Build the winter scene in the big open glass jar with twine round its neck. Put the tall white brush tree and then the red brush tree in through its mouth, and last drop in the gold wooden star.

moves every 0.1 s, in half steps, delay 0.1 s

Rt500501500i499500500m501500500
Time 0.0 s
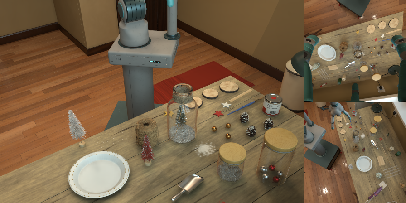C537 R504593529500600500598500480185t500394679i591553679m409553679e476555627

R496502498t500512500i490494500m510494500
R489508494
R479516489t500510499i491495499m509495499
R472520485t500507499i491495499m509495499
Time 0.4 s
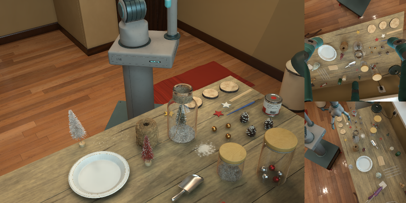C537 R501595527500600500598500480167t500407679i581547679m419547679e476555627

R468524481500498500500t500506500i490494500m510494500
R461528476500496500500t500506500i490494500m510494500
R457532475500494500500t500506500i489494500m511494500
R454534475499492501500t500507500i490494500m510494500
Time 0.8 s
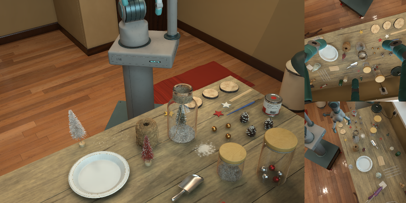C537 R493601522501600500599499483143t500415679i569540679m431540679e476556625

R454536475499492501500t500508500i490494500m510494500
R454534475499492501500t500509500i489494500m510494500
R454534475499490501500t500509500i490494500m510494500
R453534473500488500500t500509500i490494500m510494500
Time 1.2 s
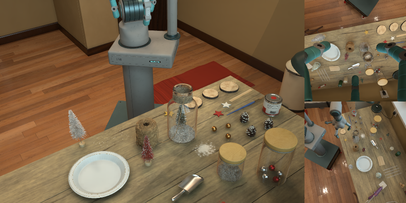C537 R484608517500600500599500489120t500424679i557533679m442533679e475556623

R454536472500488500500t500509500i490494500m510494500
R455536473499490501500t500509500i490494500m510494500
R454534475499490501500t500512500i496498500m504498500
R454534475500488503500t500512500i496498500m504498500
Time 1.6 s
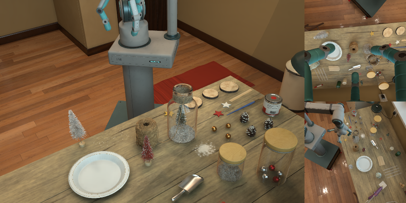C537 R474616511501600500600499498094t500436679i546526679m454526679e474557618

R453534473499488501500t500512500i498499500
R454534475499488501500t500502500i494496499m506496499
R455536473500486500500t500509498i485491496m515491496
R453534473500486500500t500504499i496498499m504498499
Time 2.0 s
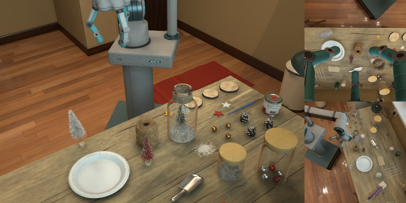C537 R462625505501600500600499509075t500447678i539522678m461522678e473559611

R453534473499488501500t500511498i493496498m507496498
R455534473499488501500t500498501i509505502m491505502
R454536475499488501500
R454536475499488501500
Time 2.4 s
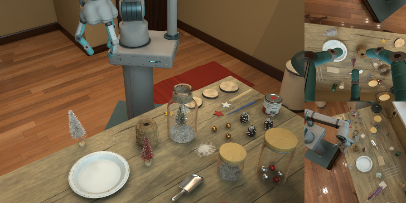C537 R452633499500600500598500519075t500451678i540523678m460523678e471562604

R454536475500488500500m497502501
R455536473500488500500
R455536473499488501500
R455538476499490501500
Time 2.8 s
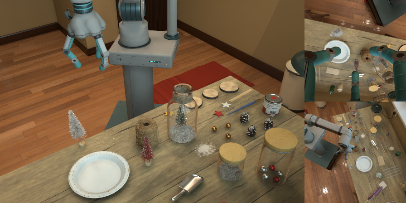C537 R443640493501600501596499527081t500450679i543525679m456525679e468564598

R457538475499490501500
R457538475499490501500
R458540476499490501500
R458542476499492501500
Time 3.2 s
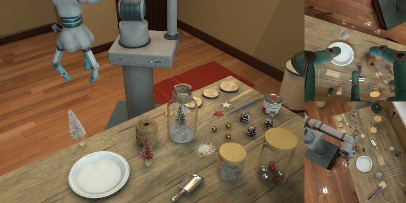C537 R432650487500600500593500536081t500450679i543525679m456525679e464570589

R460544478500494500500
R461546479500494500500
R465546481
R469544482499498501500
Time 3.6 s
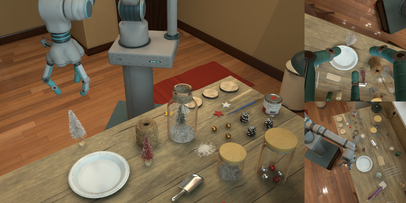C537 R424660482500600501592499539081t500450679i543525679m456525679e460576581

R476542487
R483536491
R492528494
R496522498
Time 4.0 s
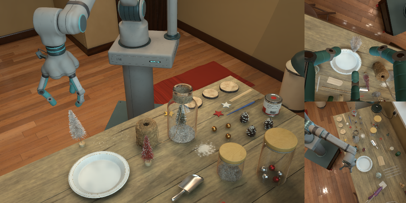C537 R420668480500600501592500540081t500450679i543525679m456525679e459579578

R500514500
hold
hold
R500500500t500501500i499500500m501499500
R500506500t500511500i490494500m511494500
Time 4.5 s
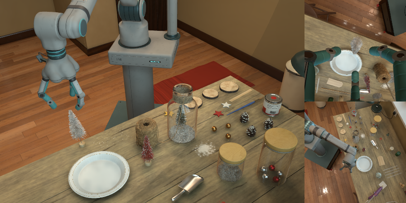C537 R420670480500600500592500540081t500450679i543525679m456525679e458579578

R499512499
R499516499t500511500i490494500m511494500
R499518499t500511500i490494500m511494500
R500520500t500511500i490494500m511494500
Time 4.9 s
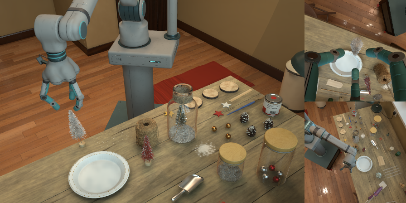C537 R419673480500600500592500540059t500461679i534519679m467519679e458580577

R500522500t500505500i496498500m502499499
R500522500t500503499i495497498m506496497
R499520499t500504500i496498500m503498500
R499520499t500502499i497498499m504497499
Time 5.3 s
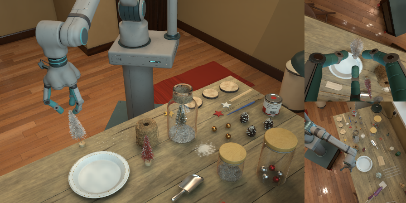C537 R419678480500600500592500540038t500470678i525514678m476514678e458582576

R500522500t500504499i495497498m505497498
R501520501t500502501i499500501m500500501
R501518501t500501500i498499500m501499500
R500514500t500503499i496498499m504498499
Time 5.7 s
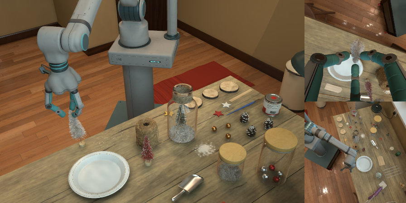C537 R419682479500600500592500540030t500474678i521512677m480512677e458582575

R500512500t500500501i501500501m499501501
R500510500t500499501i502501501
R501510501
hold
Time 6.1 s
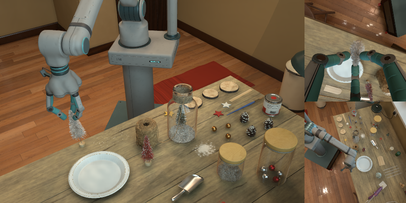C537 R419685480500600500592500540031t500474679i522512678m478513679e458583574

hold
Rt500505500i496498500m504497500
hold
Rt500505500i496498500m505497500
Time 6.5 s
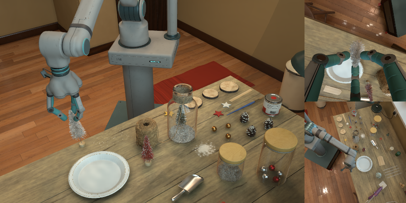C537 R420686480500600500592500540028t500476679i521512679m479512679e458583574

Rt500505500i496498500m505497500
Rt500505500i496498500m505497500
Rt500505500i496498500m505497500
Rt500505500i496497500m505497500
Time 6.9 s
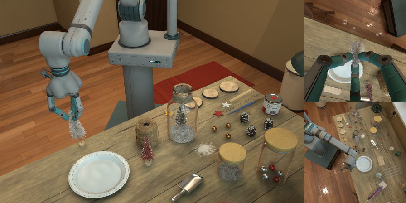C537 R420686480500600500592500540015t500483679i516509679m486508679e458583574

Rt500505500i496497500m506497499
Rt500502498i497498498m504498497
Rt500505496i493496495m507496494
Rm507496495
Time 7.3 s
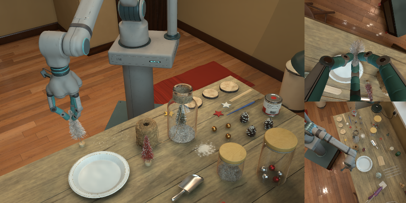C537 R420686480500600500592500540012t500485679i515508680m487507680e458583574

hold
Rt500504498
hold
hold
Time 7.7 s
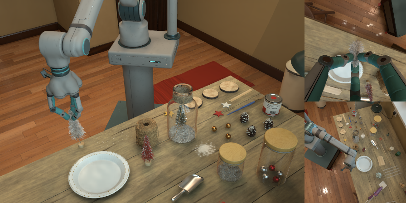C537 R420686480500600500592500540011t500485678i514508679m487507679e458583574

R500484500
R500466500
R503446500
R507434502500502500500
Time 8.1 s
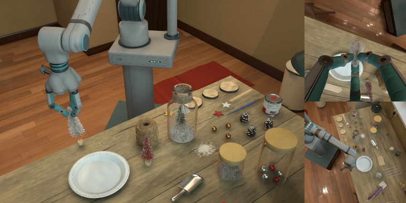C537 R420679480500600500592500540011t500485678i514508679m487507679e458581576

R518416502500510500500
R530408502500518500500
R542406504501522501500
R552412506501526501500
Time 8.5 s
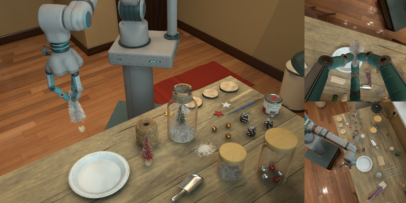C537 R426660480499600500596501529011t500485678i514508679m487507679e462576581

R563420506501528501500
R572428509501530501500
R580438509501532501500
R585444508501534501500
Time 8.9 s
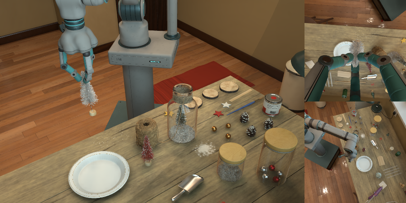C537 R442643482497600500600503506011t500485678i514508679m487507679e468571587

R585454508501534501500
R586460510501534501500
R589466510501534499500
R589468510500534500500
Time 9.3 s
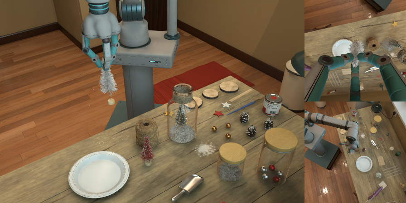C537 R461634484496600501598504479011t500485678i514508679m487507679e474569590

R590472508501534501500
R593472508501534501500
R595474510500534500500
R596474511500534500500
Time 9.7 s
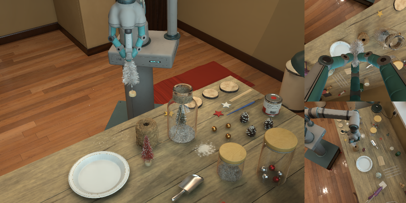C537 R482628486495600502589506454011t500485678i514508679m487507679e481568591

R599474511501532501500
R600474510501530501500
R600476510500528500500
R597480510501524499500
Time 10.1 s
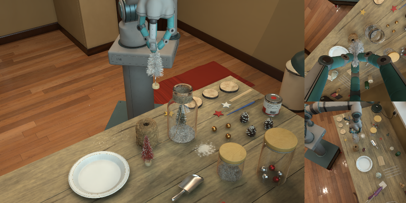C537 R501623489494600504577507436011t500485678i514508679m487507679e487569591

R587484511501518499500
R575492509500514500500
R554500504
R532508502
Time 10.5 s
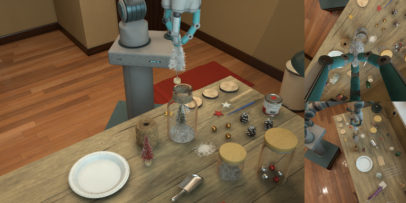C537 R520620491494600505568508427011t500485678i514508679m487507679e495573588

R514508500500500497500
R504502502
hold
hold
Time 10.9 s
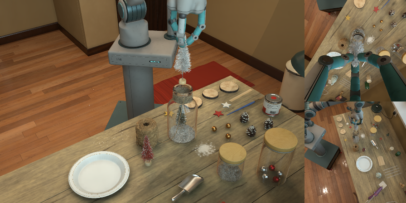C537 R522621491495600505568507427011t500485678i514508679m487507679e496573588

R500516500501500499500
R500534500503500500500
R499544499
R499544499
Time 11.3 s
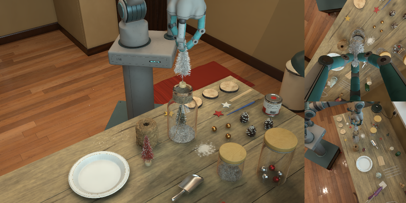C537 R522628491495600506568508427011t500485678i514508679m487507679e495573588

R500544500500500497500
R499544501
R497546500
R497546500500500497500
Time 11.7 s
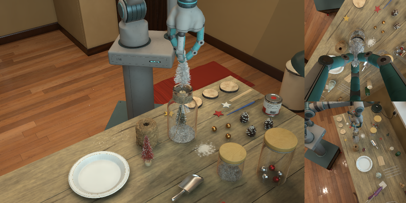C537 R522638491496600506568507427011t500485678i514508679m487507679e495573589

R496546498
R496544498500500497500
R496546498500500497500
R496544498500500497500
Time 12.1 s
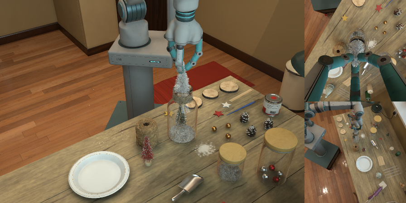C537 R521647491498600507568507427011t500485678i514508679m487507679e494573589

R496544496500500497500
R496544493500500497500
R495544494500500497500
R496540496500500497500
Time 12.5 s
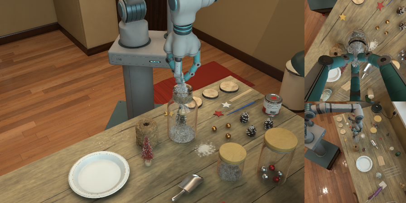C537 R520658490500600507568505427011t500485678i514508679m487507679e494574587

R499532496500500497500
R499526496
hold
hold
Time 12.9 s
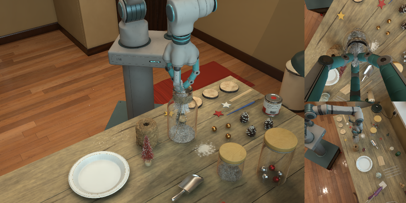C537 R520664489501600508568505427011t500485678i514508679m487507679e494575586

R499498501
hold
R500500500t500503499i495497497m504497498
Rt500501499i498499499m502499499
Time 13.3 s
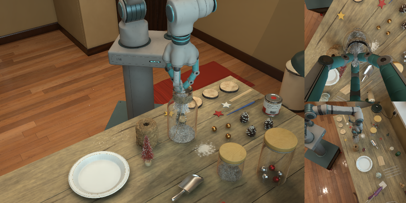C537 R520664489501600507568505427012t500485678i514508679m487507679e494575586

Rt500499500i501501500m499501500
Rt500497500i503502500m497502500
Rt500496500i504502500m496502500
Rm497502500
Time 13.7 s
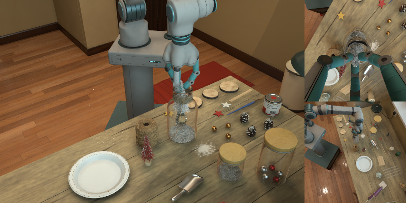C537 R520664489501600507568505427017t500482679i517510679m484508679e494575586

Rt500498500i501501500m497502500
Rt500499500
Rt500499500
hold
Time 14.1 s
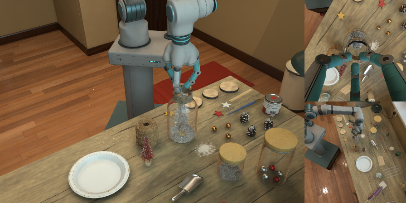C537 R520664489501600507568505427022t500480678i518511679m482510679e494575586

hold
hold
hold
hold
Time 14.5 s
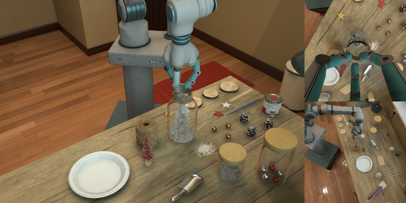C537 R520664489501600507568505427023t500479678i518511679m482510679e494575586

hold
hold
hold
hold
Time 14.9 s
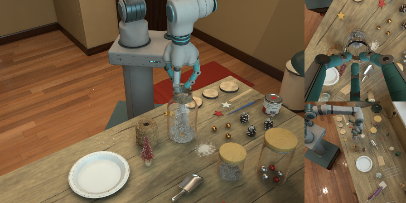C537 R520664489501600507568505427023t500479678i518511679m482510679e494575586

hold
hold
hold
hold
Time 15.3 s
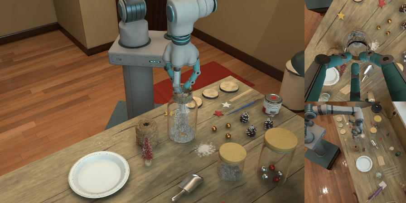C537 R520664489501600507568505427023t500479678i518511679m482510679e494575586

hold
hold
hold
hold
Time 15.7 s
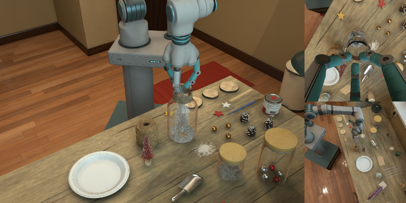C537 R520664489501600507568505427023t500479678i518511679m482510679e494575586

hold
hold
hold
hold
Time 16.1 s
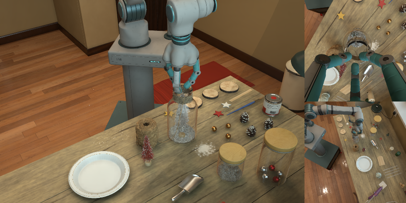C537 R520664489501600507568505427023t500479678i518511679m482510679e494575586

hold
hold
hold
R493486493t500493500i505503500m495503500
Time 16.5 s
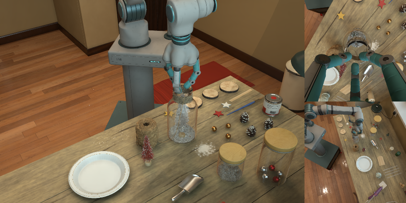C537 R520664489501600507568505427023t500479678i518511679m482510679e494575586

R482474481t500491500i508504500m493505500
R463478461497504503500
R448494445496508504500
R445506442494510505500
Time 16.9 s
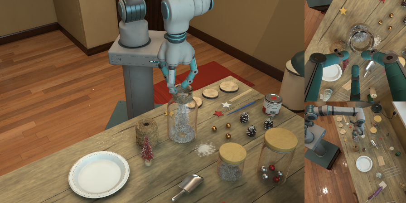C537 R514660482500600506567505425038t500471678i525514679m475515679e493577583

R451512448491512508500m499500500
R463512461493510507500
R473510471494508505500
R473512471493508507500
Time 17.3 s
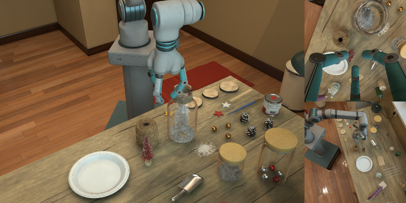C537 R504662472496600502560504420040t500470678i526515679m474515679e491582576

R466516464491510505500
R453530451490514507500
R448540442490516510500
R452554449491512508500
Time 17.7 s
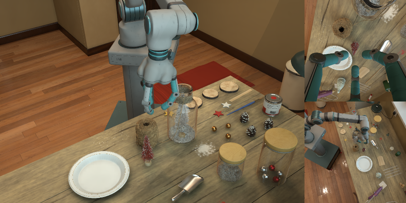C537 R494669461490599496551502414040t500470678i526515679m474515679e490589570

R462560459493508507500
R478554477496504504500
R492540491
R499520499497500500500
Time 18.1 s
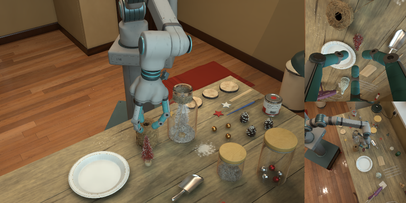C537 R488679455487599494548501412040t500470678i526515679m474515679e489595565

hold
R500498500
hold
hold
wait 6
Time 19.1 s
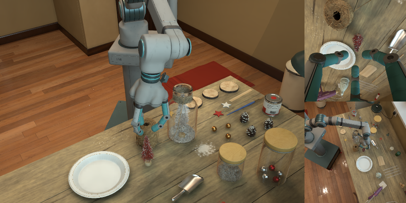C537 R488681455487599493548500412040t500470678i526515679m474515679e489595565

hold
hold
R500514500t500501500i499500500m501500500
R501530499t500503499i496498498m505497498
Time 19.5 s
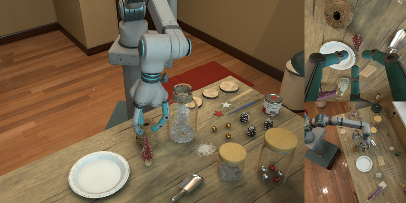C537 R488682454487599493548500412040t500470678i526515679m474515679e489595565

R501540501t500504500i496498500m503498500
R501540501t500501500i497498499m503498499
R501540501t500501501i499499501m500500501
R500536500t500501499i498499499m503498499
